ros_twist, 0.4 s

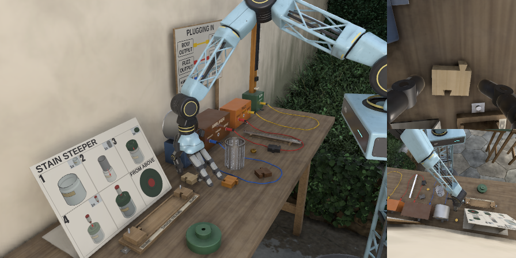R 722 37 34, -3 2 -100, -89 46 4, 75, tips 0 -50 176, 30 124 157, 0 48 178, -30 124 157. Camera 452 1069 690, 21 -89 -40, -97 -22 -3

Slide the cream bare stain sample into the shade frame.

twist: {linear: {x: 0.001, y: 0.001, z: -0.007}, angular: {x: 0.00, y: 0.00, z: 0.00}}
gripper: {position: 0.074}
thumb: {thumb_x: 0.000, thumb_y: 0.004, thumb_z: 0.000}
index: {index_x: 0.000, index_y: 0.000, index_z: 0.000}
middle: {middle_x: 0.000, middle_y: -0.003, middle_z: 0.000}
ring: {ring_x: 0.000, ring_y: 0.000, ring_z: 0.000}
